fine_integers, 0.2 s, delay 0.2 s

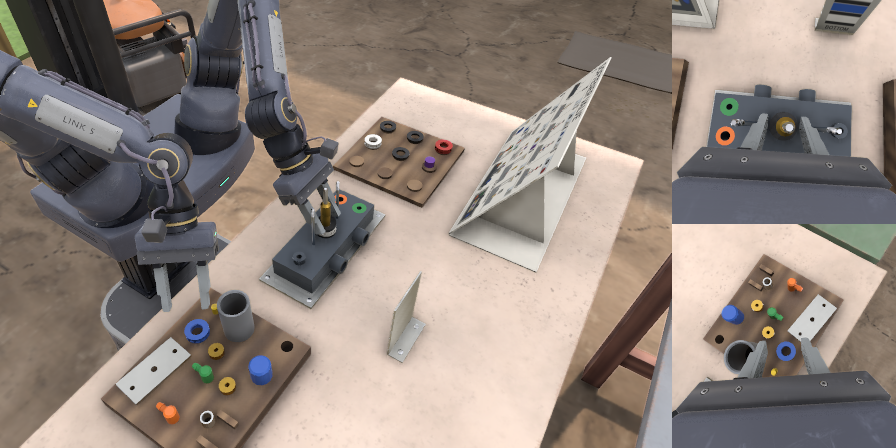R 449 -304 126, 31 -39 -87, -79 -62 0, 48. L 510 -4 82, 50 0 -87, 1 -100 0, 44. Base. Camera 890 -570 806, -36 57 -73, 84 54 1
44862,-30415,12564,25458,-12433,6859,4771,51050,-379,8205,-30341,-211,-8086,4439,0,0,0

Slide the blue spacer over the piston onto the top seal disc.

44866,-30431,12547,25438,-12455,6861,4823,50351,-455,8842,-30342,-211,-8086,5434,-27,23,0
